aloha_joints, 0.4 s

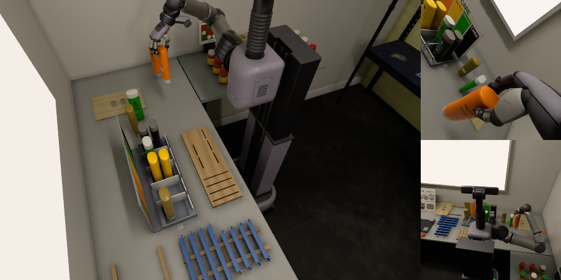R joints 118 109 101 135 -78 -87 14, 319 -292 308, -1 -1 -100, 97 26 -1, 27, tips 13 18 104, 20 58 106, 5 59 105, -8 36 47. Torso joints 812. Base. Camera 495 666 955, -24 -55 -80, -93 37 1
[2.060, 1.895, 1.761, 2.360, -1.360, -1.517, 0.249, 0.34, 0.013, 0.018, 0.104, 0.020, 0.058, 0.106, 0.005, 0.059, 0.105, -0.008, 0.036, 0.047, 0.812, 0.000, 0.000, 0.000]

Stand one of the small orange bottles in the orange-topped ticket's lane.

[2.067, 1.318, 1.755, 2.399, -1.511, -1.528, 0.927, 0.16, 0.016, 0.046, 0.095, 0.018, 0.043, 0.101, 0.004, 0.045, 0.100, -0.008, 0.036, 0.047, 0.812, 0.000, 0.000, 0.000]
